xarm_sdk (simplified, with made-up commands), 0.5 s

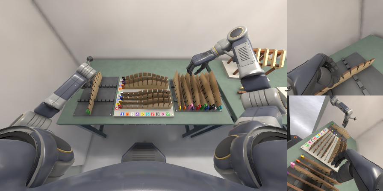R 544 -310 236, 0 0 -100, 0 100 0, 16, tips 15 32 124, 24 62 125, 6 63 125, -9 40 66, -22 39 59. L 548 391 133, 32 -3 -95, -8 -100 0, 16, tips 15 -31 124, 21 -62 126, 4 -62 126, -13 -62 122, -28 -65 110. Base. Head 0 57. Camera 104 0 664, 54 0 -84, 0 -100 0
right.set_servo_cartesian([544.1, -310.4, 235.7, -180.0, 0.2, 180.0])
right.set_gripper_position(140)
right.move_thumb(14.9, 31.6, 124.4)
right.move_index(23.5, 62.2, 125.1)
right.move_middle(6.4, 62.5, 125.3)
right.move_ring(-9.4, 40.0, 65.7)
right.move_little(-21.6, 39.1, 59.5)
left.set_servo_cartesian([548.5, 390.7, 133.4, -179.9, -18.6, -4.7])
left.set_gripper_position(139)
left.move_thumb(14.6, -31.4, 124.3)
left.move_index(21.3, -62.4, 125.7)
left.move_middle(3.9, -61.9, 125.6)
left.move_ring(-12.9, -62.5, 121.8)
left.move_little(-27.9, -64.6, 109.6)
base.move(0.0, 0.0, 0.0)
head.move(0.1, 57.3)

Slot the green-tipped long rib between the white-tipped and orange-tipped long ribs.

right.set_servo_cartesian([544.2, -310.7, 235.5, -180.0, 0.2, 180.0])
right.set_gripper_position(143)
right.move_thumb(15.2, 31.0, 123.8)
right.move_index(23.5, 62.4, 125.2)
right.move_middle(6.1, 62.3, 124.8)
right.move_ring(-9.5, 40.0, 66.4)
right.move_little(-21.4, 39.2, 60.2)
left.set_servo_cartesian([547.9, 379.1, 115.5, -173.8, -17.9, -6.6])
left.move_thumb(14.6, -32.2, 124.8)
left.move_middle(4.0, -61.5, 125.5)
left.move_ring(-12.9, -62.5, 121.7)
left.move_little(-27.8, -64.6, 109.6)
base.move(-0.1, 0.0, 0.0)
